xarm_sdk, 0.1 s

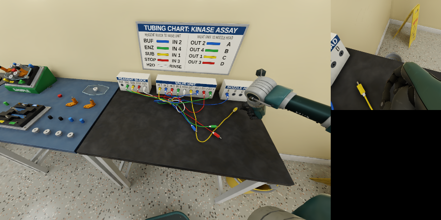R 469 -500 73, 51 6 -86, -40 -87 -30, 0, tips 18 41 105, 19 52 106, 6 44 65, -10 42 58, -22 41 53. Base. Head -12 46. Camera 128 -23 525, 68 -14 -72, -20 -98 -1
arm.set_servo_cartesian([469.3, -500.1, 72.5, -160.8, -24.5, -32.8])
arm.set_gripper_position(0)
arm.move_thumb(17.6, 41.0, 104.8)
arm.move_index(19.4, 51.5, 105.8)
arm.move_middle(6.5, 44.4, 65.3)
arm.move_ring(-9.7, 41.9, 58.4)
arm.move_little(-22.0, 40.6, 53.0)
base.move(0.0, 0.0, 0.0)
head.move(-11.6, 46.1)

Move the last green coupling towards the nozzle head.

arm.set_servo_cartesian([476.2, -501.8, 69.3, -160.7, -24.7, -32.5])
arm.move_thumb(17.6, 41.0, 105.8)
arm.move_index(19.4, 51.5, 106.8)
arm.move_middle(5.7, 43.5, 73.8)
arm.move_ring(-9.9, 40.2, 66.3)
arm.move_little(-21.2, 39.3, 59.4)
base.move(0.1, 0.1, 0.1)
